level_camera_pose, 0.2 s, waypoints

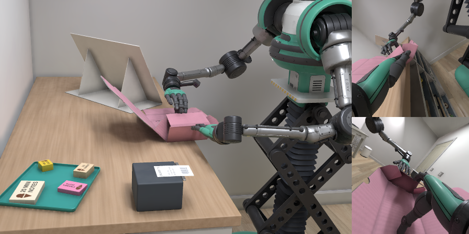R 41 498 1481, 8 82 -56, 14 -57 -81, 96, tips 15 -34 107, 20 114 114, 4 119 114, -12 131 104, -30 124 85. L 143 538 1285, -11 92 37, 22 39 -90, 23, tips 56 -104 75, 27 -141 101, 6 -144 112, -17 -145 97, -40 -123 85. Base. Camera 1403, 1 31 95, 100 -5 0
R510624620508582444514443419096t500500500i500500500m500500500r500500500l500500500 L536634571489592537522539410023t500500500i500500500m500500500r500500500l500500500 B500500500

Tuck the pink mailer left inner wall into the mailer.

R511628619509583445512444418096t508498498i503517493m500501499l499501498 L537635573489593534527536411033t499500500i500501500m493478469 B499500500
